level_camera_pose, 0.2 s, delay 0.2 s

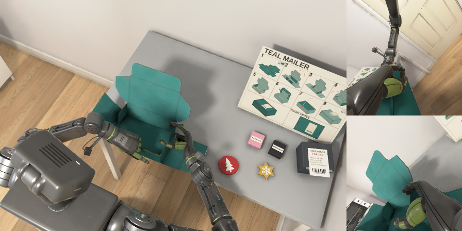R -6 1242 595, -91 5 42, 42 10 90, 72, tips 15 4 124, 23 90 126, 7 91 125, -10 41 66, -22 39 59. L -130 1286 531, 34 93 10, -82 24 52, 0, tips 33 -78 94, 29 -110 121, 6 -40 64, -10 -38 59, -22 -37 54. Base. Camera 2136, 1 88 48, 100 -1 0
R499810399409505542542510590072t500500500i500500500m500500500r500500500l500500500 L468822383534593510418524552000t500500500i500500500m500500500r500500500l500500500 B500500500

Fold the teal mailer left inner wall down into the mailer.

R496812393409505542542511590071m498498500r500499499 L470820387m500500501r500500501l500500501
